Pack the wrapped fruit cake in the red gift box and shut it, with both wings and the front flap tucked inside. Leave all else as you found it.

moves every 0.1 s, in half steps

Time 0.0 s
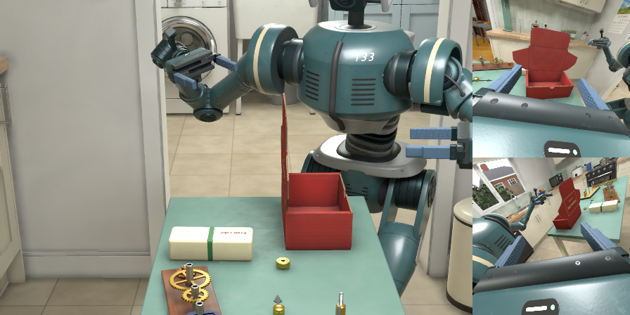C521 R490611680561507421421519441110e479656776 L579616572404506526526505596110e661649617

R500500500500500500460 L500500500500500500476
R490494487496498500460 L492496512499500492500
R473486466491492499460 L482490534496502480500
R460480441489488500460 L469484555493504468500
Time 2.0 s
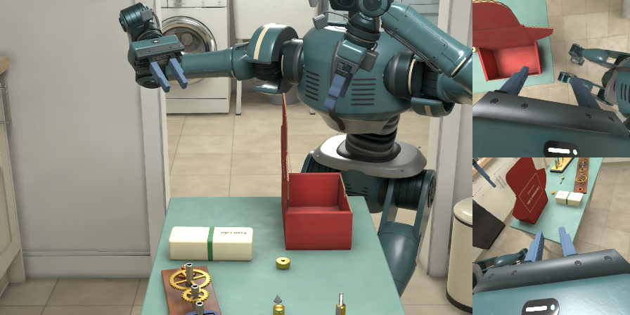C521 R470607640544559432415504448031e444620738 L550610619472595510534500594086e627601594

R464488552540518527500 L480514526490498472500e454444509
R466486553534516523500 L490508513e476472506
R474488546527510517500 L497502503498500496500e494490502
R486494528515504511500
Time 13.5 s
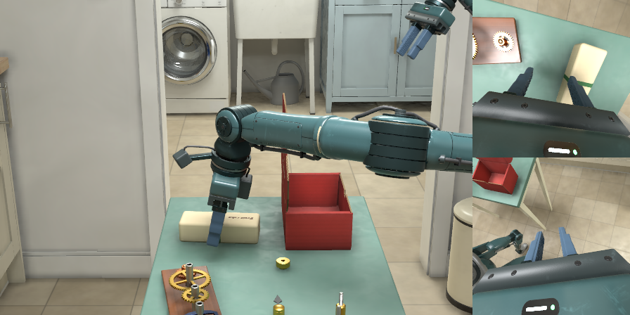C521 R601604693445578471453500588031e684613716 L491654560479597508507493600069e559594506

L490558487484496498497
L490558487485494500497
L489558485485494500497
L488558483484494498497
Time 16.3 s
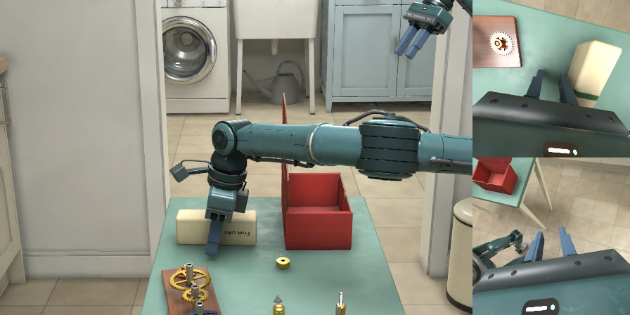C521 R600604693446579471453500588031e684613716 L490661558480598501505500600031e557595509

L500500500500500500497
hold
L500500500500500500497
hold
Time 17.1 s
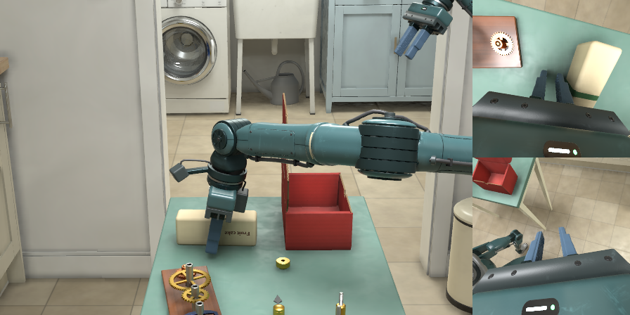C521 R600604693446579471453500588031e684613716 L490661558480598501505500600019e557595509

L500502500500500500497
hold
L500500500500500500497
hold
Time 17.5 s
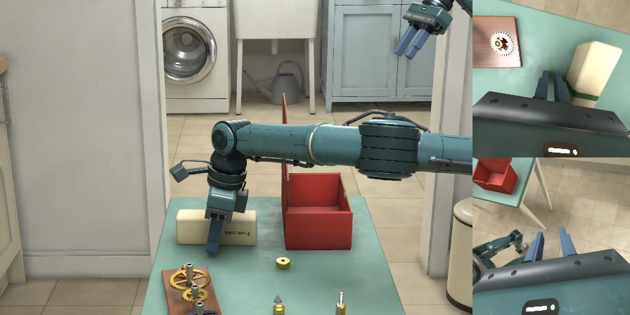C521 R600604693446579471453500588031e684613716 L490661558480598501505500600013e557595509

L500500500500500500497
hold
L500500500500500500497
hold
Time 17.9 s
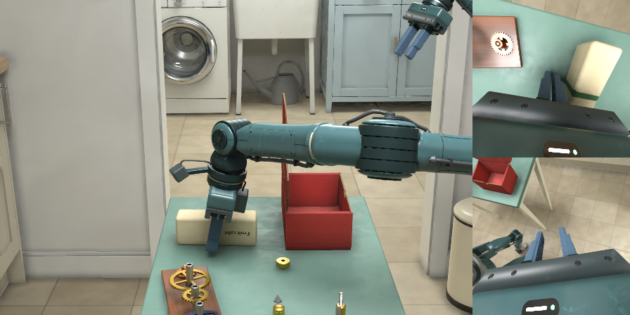C521 R600604693446579471453500588031e684613716 L490661558480598501505500600003e557595509

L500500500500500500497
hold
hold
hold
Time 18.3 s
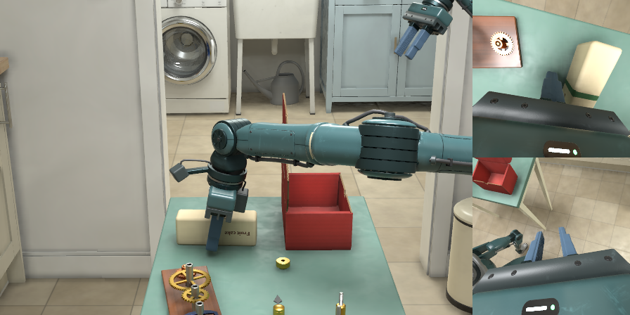C521 R600604693446579471453500588031e684613716 L490661558480598501505500600000e557595509

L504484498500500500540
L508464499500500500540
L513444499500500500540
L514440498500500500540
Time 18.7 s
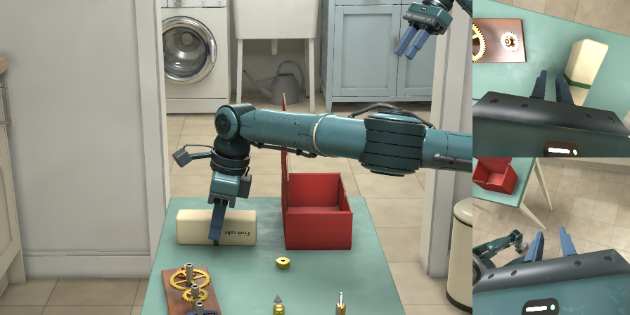C521 R600604693446579471453500588031e684613716 L492652558480598501505500600023e559592507

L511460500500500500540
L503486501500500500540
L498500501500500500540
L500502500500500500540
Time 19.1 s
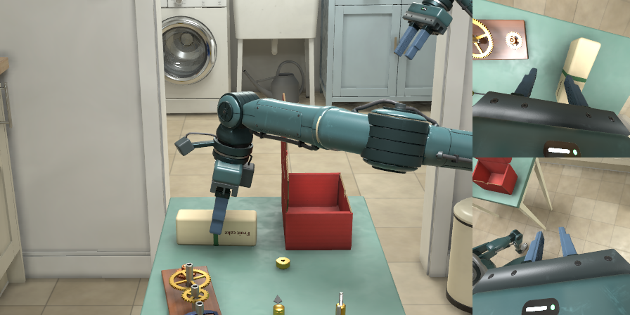C521 R600605693446579471453500588031e684613716 L492648558479598501505500600059e559591506

hold
hold
L502488519
L505478542500502500500
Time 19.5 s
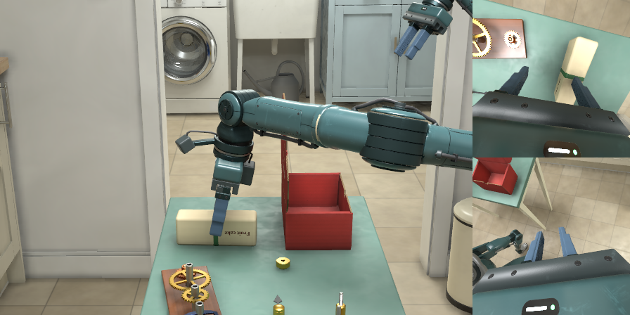C521 R600604693446579471453500588031e684613716 L493647561480598501505500600086e559590507

L507484562e488482544
L507502567500502500500e488486549
L505510552500502500500
L504512529
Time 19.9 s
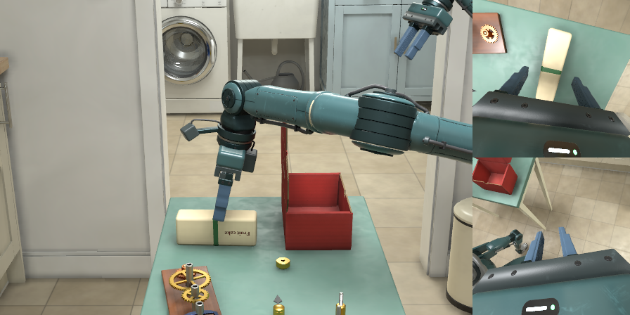C521 R600605693446579471453500588031e684613716 L494647573479598501506500600086e557588516

hold
hold
hold
L498516494500502500497
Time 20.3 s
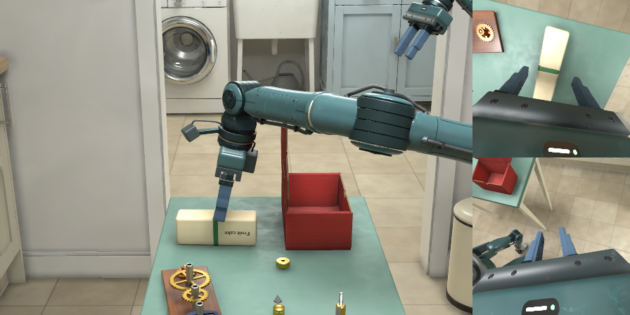C521 R600604693446579471453500588031e684613716 L494648573479598502507500600086e557588517

L495532489
L493544490500500500497
L491544495
L493538499500500500497
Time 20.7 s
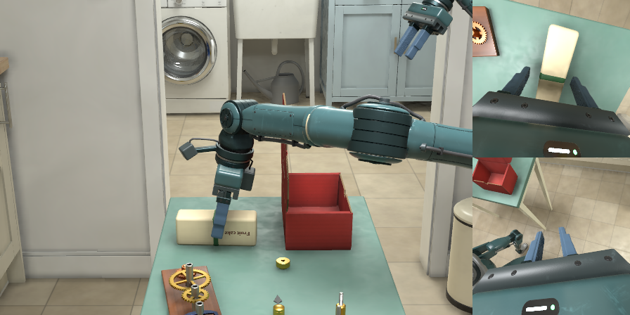C521 R600605693446579471453500588031e684613716 L493657572479598502507500600077e556592516

L494524501
L496512502500500500497
hold
L500500500500500500497
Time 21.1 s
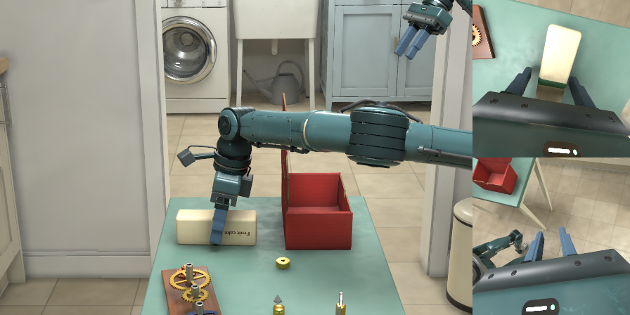C521 R600605693446579471453500588031e684613716 L492659572480598502507500600071e555593517

hold
L500500500500500500497
hold
L500500500500500500497
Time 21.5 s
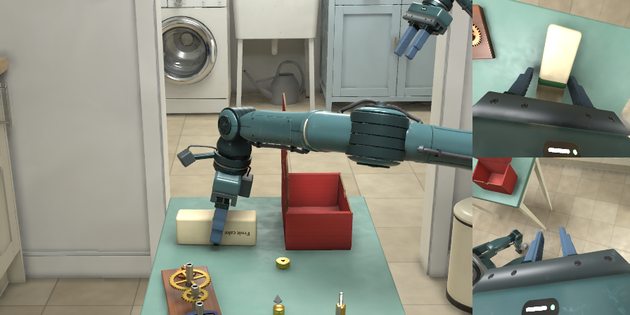C521 R600605693446579471453500588031e684613716 L492659572480598502507500600065e555593517

hold
L500500500500500500497
hold
L500500500500500500497
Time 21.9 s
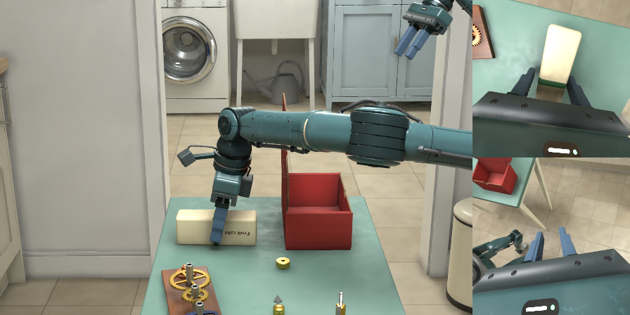C521 R600605693446579471453500588031e684613716 L492659572480598502507500600059e555593517

hold
L500500500500500500497
hold
L500500500500500500497
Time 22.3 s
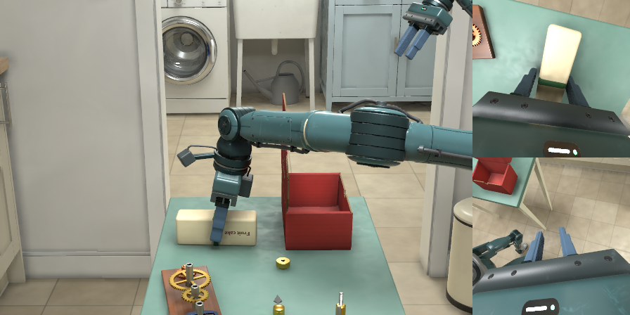C521 R600605693446579471453500588031e684613716 L492659572480598502507500600053e555593517

hold
L500500500500500500497
hold
L500500500500500500497
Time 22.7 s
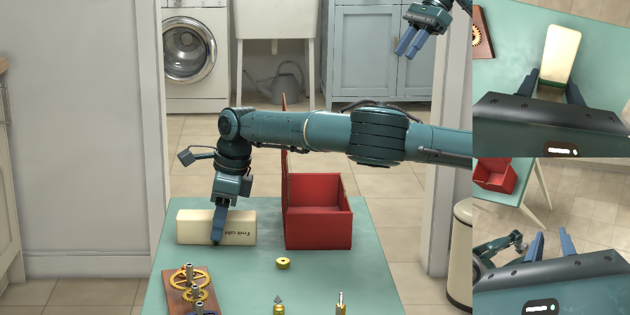C521 R600605693446579471453500588031e684613716 L492659572480598502507500600047e555593517

hold
L500500500500500500497
hold
L500500500500500500497
hold
L500500500500500500497
hold
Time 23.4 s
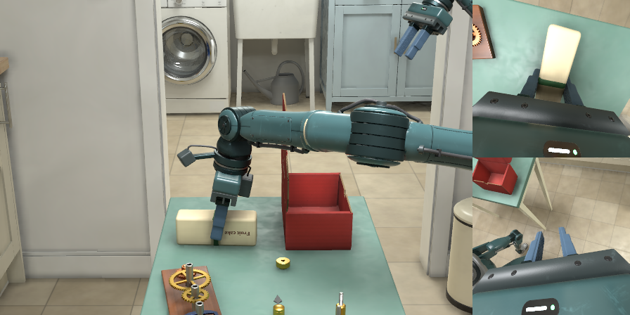C521 R600605693446579471453500588031e684613716 L492659572480598501507500600043e555593517

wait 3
L504482498500500500540
L508462499500500500540
L513440501501500502540
L515440500500500500533
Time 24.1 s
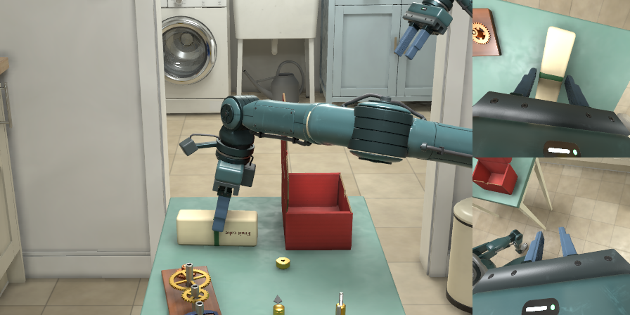C521 R600604693446579471453500588031e684613716 L494652572479598501507500600061e556590516

L508458499
hold
L500500500
hold
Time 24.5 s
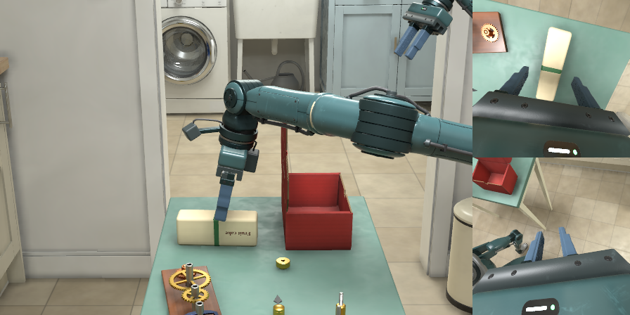C521 R600605693446579471453500588031e684613716 L495647572479598501507500600085e557588515

hold
hold
L494514501500500500497
L487526499
L482534499500500500497
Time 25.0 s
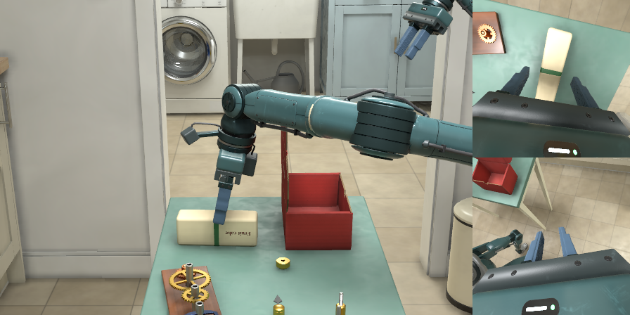C521 R600605693446579471453500588031e684613716 L493649572480598501507500600082e556590516

L480534500
L485530500500500500497
L489520500
L496510500500498500497
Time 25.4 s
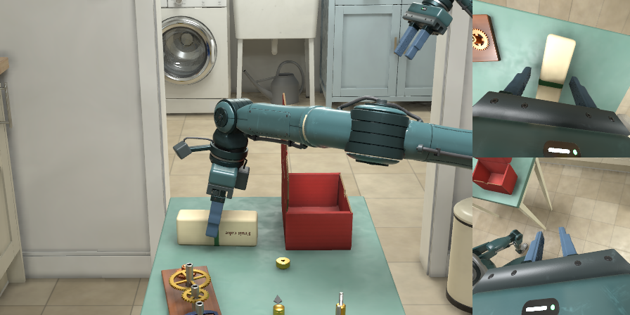C521 R600605693446579471453500588031e684613716 L490656572480598501507500600077e555593518

hold
L500500500500500500497
hold
L500500500500500500497
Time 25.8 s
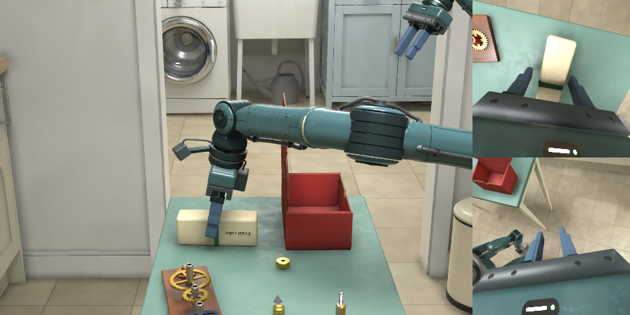C521 R600605693446579471453500588031e684613716 L490656572480598501507500600071e555593518

hold
L500500500500500500497
hold
L500500500500500500497
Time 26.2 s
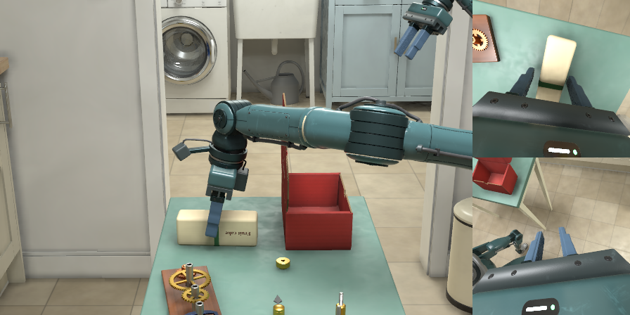C521 R600605693446579471453500588031e684613716 L490656572480598501507500600065e555593518

hold
L500500500500500500497
hold
L500500500500500500497
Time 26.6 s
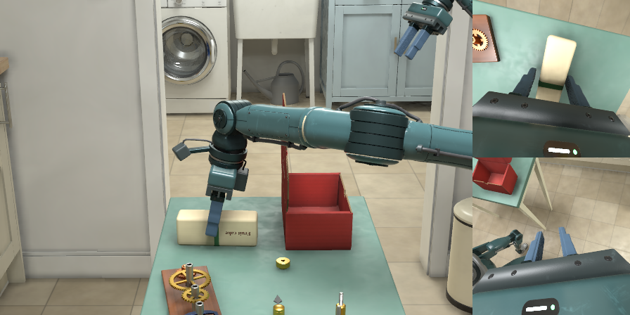C521 R600605693446579471453500588031e684613716 L490656571480598501507500600059e555593518

hold
L500500500500500500497
hold
L500500500500500500497
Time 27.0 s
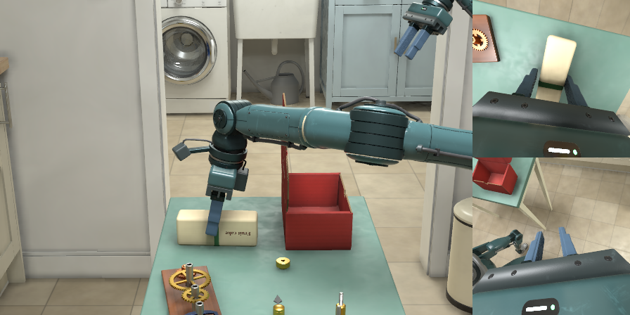C521 R600605693446579471453500588031e684613716 L490656571480598501507500600053e555593518

hold
L500500500500500500497
hold
L500500500500500500497
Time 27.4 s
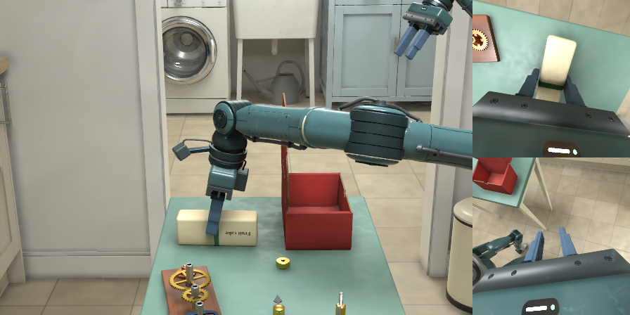C521 R600605693446579471453500588031e684613716 L490656571480598501507500600047e555593518

hold
L500500500500500500497
hold
L500500500500500500497
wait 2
L499492494
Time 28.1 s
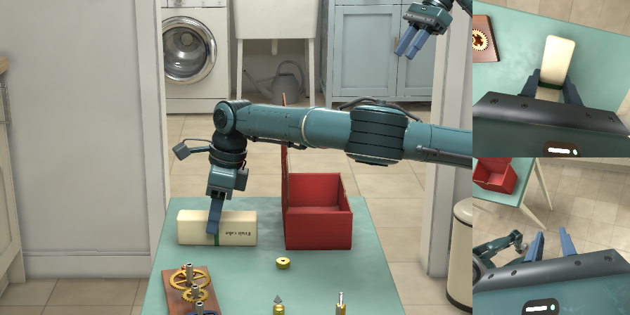C521 R600605693446579471453500588031e684613716 L490656572480598501507500600043e555593518

L499484483
L497480467
L497482451
L496492439e514498457
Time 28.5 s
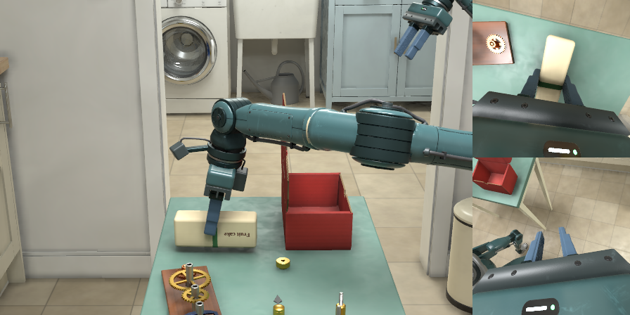C521 R600605693446579471453500588031e684613716 L489653563480598501507500600043e556592513

L495502437e516502456
L498510453e511504469
L499518472500500500523
L500512489
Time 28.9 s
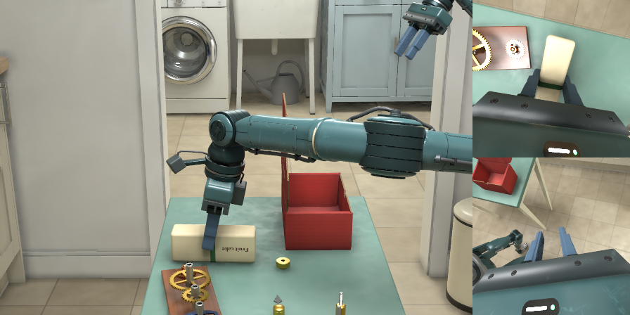C521 R600605693446579471453500588031e684613716 L489656555479598501507500600047e559593507

hold
hold
hold
hold
L501498502
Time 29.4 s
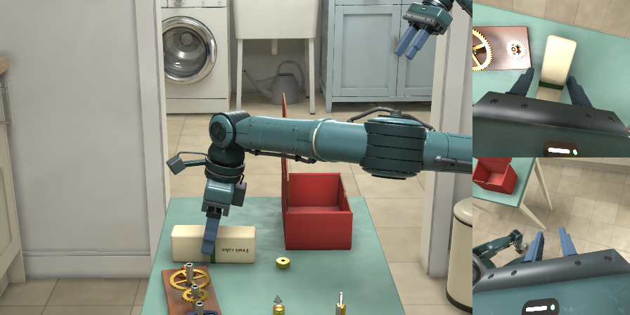C521 R600605693446579471453500588031e684613716 L489656554479598501507500600066e559593506

L500488511
L502476519
L502476521
L502482519
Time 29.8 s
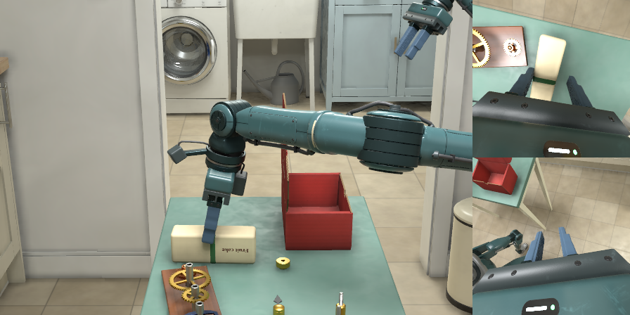C521 R600605693446579471453500588031e684613716 L489652558479598501507500600066e558592508

L500486520
L501484523
L503486527
L502488530
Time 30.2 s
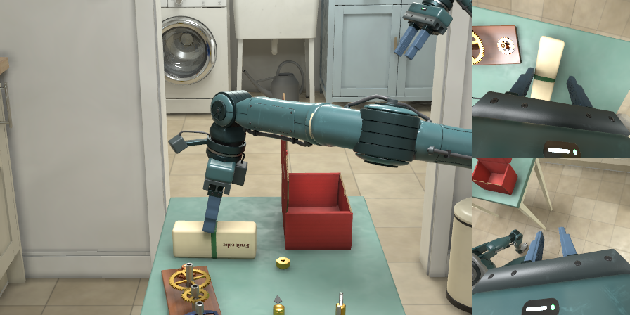C521 R600605693446579471453500588031e684613716 L489649563479598501507500600066e557591512

L502492530
L502496530
L503498527
L505500522500500500520
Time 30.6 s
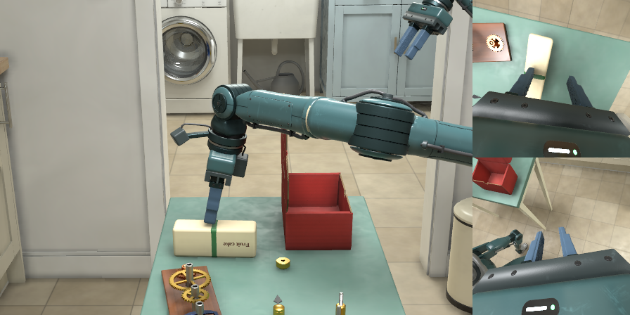C521 R600605693446579471453500588031e684613716 L490648569479598501507500600066e556590516

L520502500
L534502479
L527500477
hold
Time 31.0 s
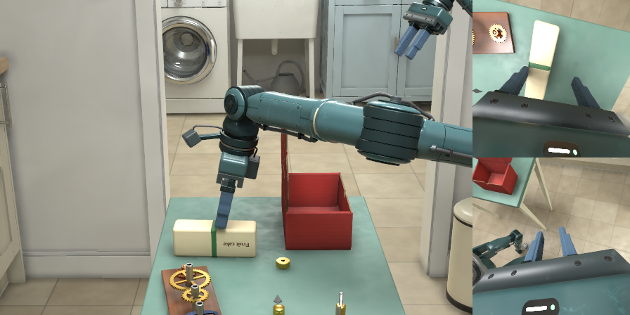C521 R600604693446579471453500588031e684613716 L495648567479598501507500600086e558589511

hold
hold
hold
hold
L489498485
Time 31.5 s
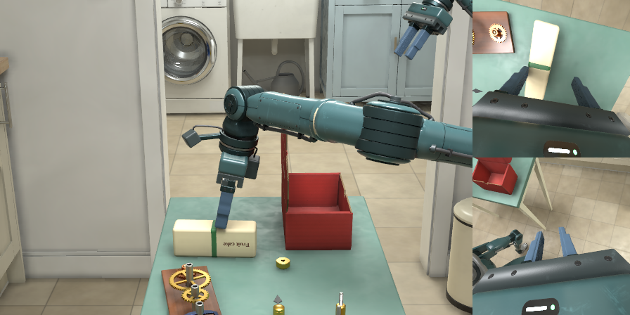C521 R600605693446579471453500588031e684613716 L495648567479598501507500600086e558589511

L481500471500500500497
L479510470
L484520477
L490526487500500500497
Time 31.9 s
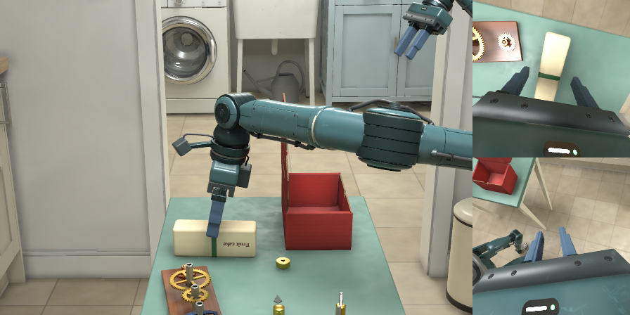C521 R600605693446579471453500588031e684613716 L491651561480598501506500600080e558591509

L496528495e498504501
L500524500500500500497
L501514502
L500506500500500500497
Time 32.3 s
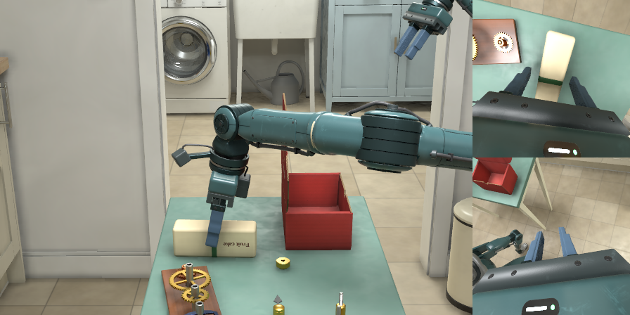C521 R600605693446579471453500588031e684613716 L491655561480598501507500600074e558592509

hold
L500500500500500500497
hold
L500500500500500500497
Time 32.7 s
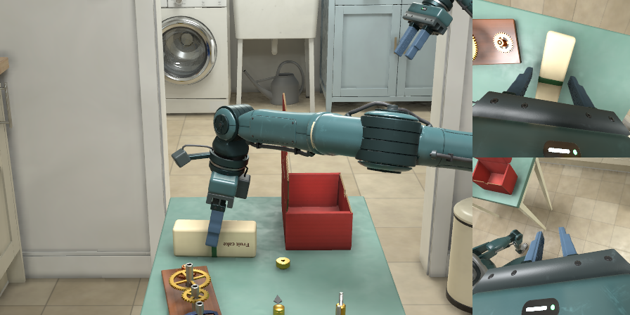C521 R600605693446579471453500588031e684613716 L491655561480598501507500600068e558592509

hold
L500500500500500500497
hold
L500500500500500500497
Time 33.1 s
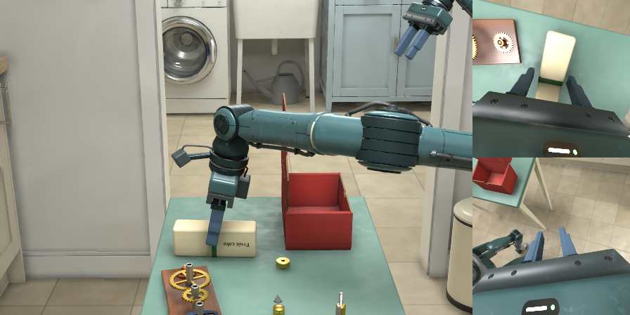C521 R600605693446579471453500588031e684613716 L491655561480598501507500600062e558592509

hold
L500500500500500500497
hold
L500500500500500500497
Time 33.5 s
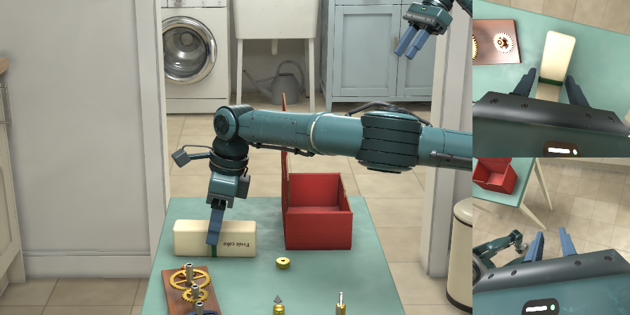C521 R600605693446579471453500588031e684613716 L491655561480598501507500600056e558592509

hold
L500500500500500500497
hold
L500500500500500500497
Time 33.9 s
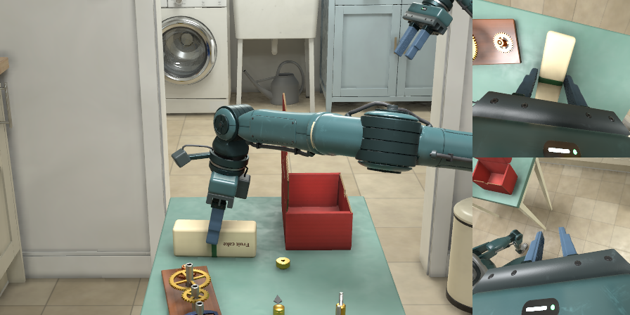C521 R600605693446579471453500588031e684613716 L491655561480598501507500600050e558592509

hold
L500500500500500500497
hold
L500500500500500500497
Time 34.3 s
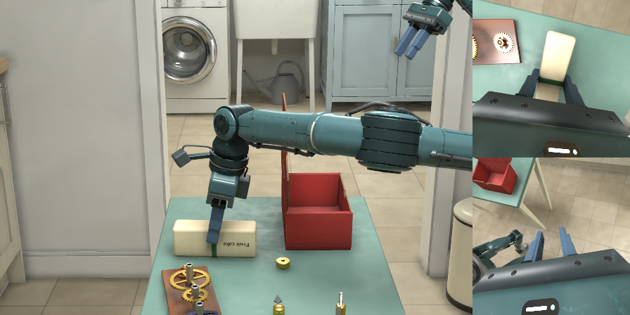C521 R600605693446579471453500588031e684613716 L491655561480598501507500600044e558592509

hold
L500500500500500500497
hold
L500500500500500500497
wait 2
L498476496
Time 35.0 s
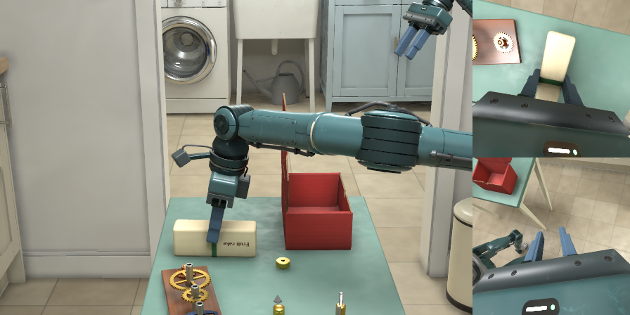C521 R600605693446579471453500588031e684613716 L491655561480598501507500600043e558592510

L497450493
L494416492
L496396491
R500500500 L498386494
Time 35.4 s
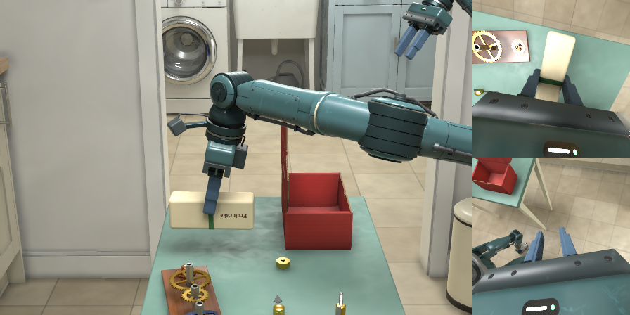C521 R600605693446579471453500588031e684613716 L490637558480598501506500600043e559588510

L502388499
L505390507
L509390511e511454530
L515392520501502502500e512452534
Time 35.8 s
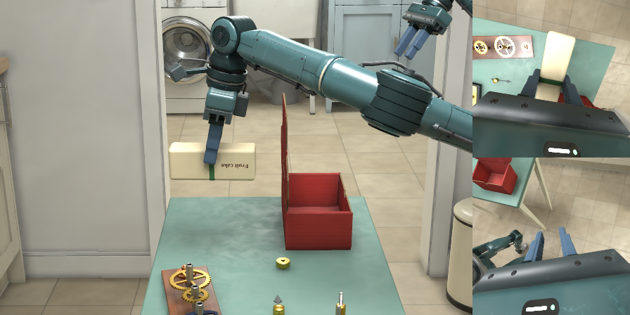C521 R600604693446579471453500588031e684613716 L491614560480598502507500600043e561579514

L521394528501508502500e513454540
L530402539500524500500
L536410550498540501500
L545422559498548501500
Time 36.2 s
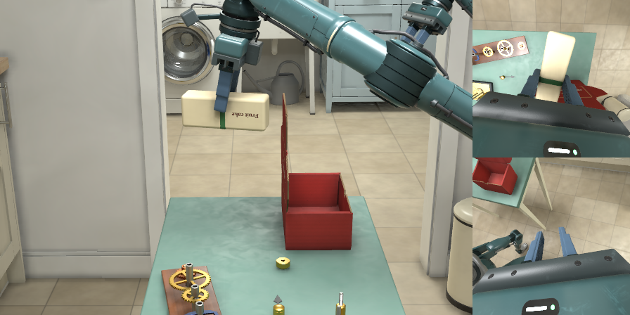C521 R600605693446579471453500588031e684613716 L497594569480598506527500596043e563571523

L552432567501552502500
L559446573501552502500
L563460577500552500500
L569474581500552500500
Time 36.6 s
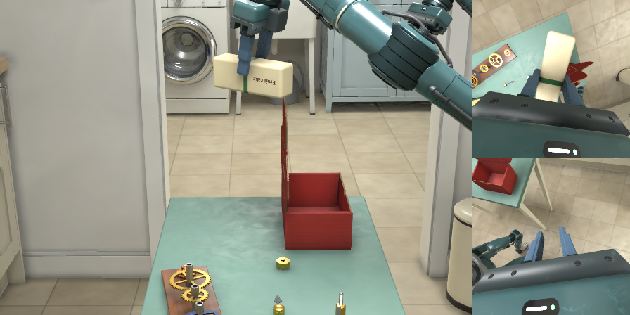C521 R600605693446579471453500588031e684613716 L510584585484598513562500579043e566566530

L574486582500552500500
L577498578500550500500
L579508577500550500500e504494516
L580518575500550500500e501496513
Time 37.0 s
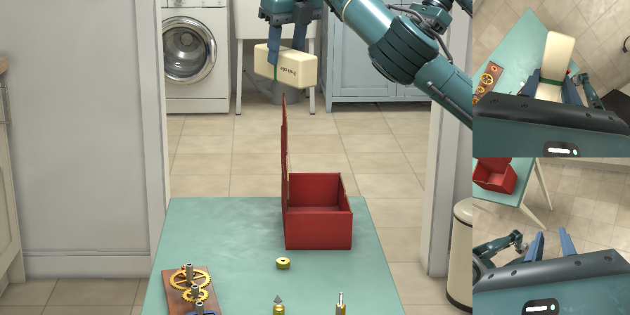C521 R600605693446579471453500588031e684613716 L526584602489598518586500550043e566564534

L583524571500550500500e497502514
L583534562500548500500e494508511
L581542557502548499500e491512510
L582548550501548497500
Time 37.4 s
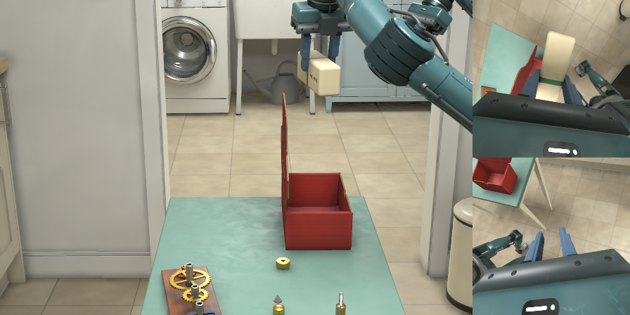C521 R600605693446579471453500588031e684613716 L544592616496598521599500516043e565566536

L583554543500548500500
L584562534500548500500
L579564523500546500500
L568560512499542498500
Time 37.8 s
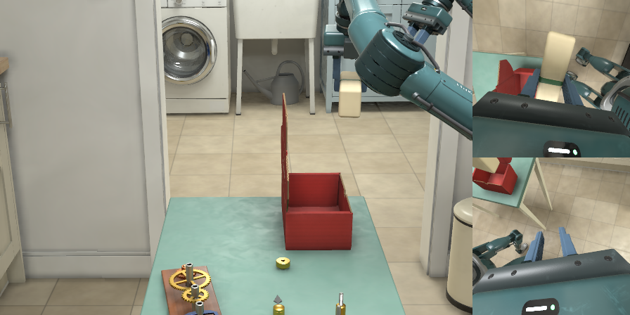C521 R600605693446579471453500588031e684613716 L561606623503598520598500481043e562570538

L554548505500532500500
L530526500500518500500
L510506498
hold
hold
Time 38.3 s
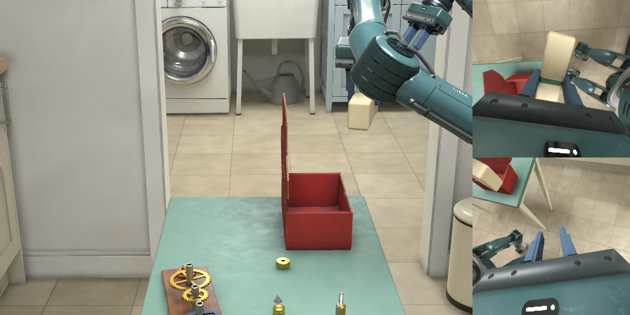C521 R600605693446579471453500588031e684613716 L567611623506598520595500470043e561573538

hold
B500500501
B499501508
B496502522
B493504538
